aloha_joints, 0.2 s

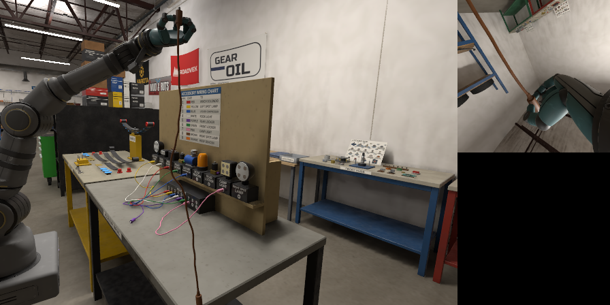R joints 16 10 -8 50 -82 38 -38, 434 -322 1600, -20 -89 40, 98 -22 0, 4, tips 13 27 90, 15 49 91, 5 38 52. Torso joints 582. Base. Camera 196 -858 1383, 58 80 -15, 82 -58 4
[0.282, 0.183, -0.142, 0.878, -1.423, 0.658, -0.670, 0.05, 0.013, 0.027, 0.090, 0.015, 0.049, 0.091, 0.005, 0.038, 0.052, 0.582, 0.000, 0.000, 0.000]

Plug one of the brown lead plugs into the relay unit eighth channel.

[0.283, 0.182, -0.142, 0.879, -1.422, 0.657, -0.670, 0.00, 0.013, 0.032, 0.088, 0.016, 0.043, 0.089, 0.005, 0.038, 0.052, 0.582, 0.024, 0.048, -0.002]
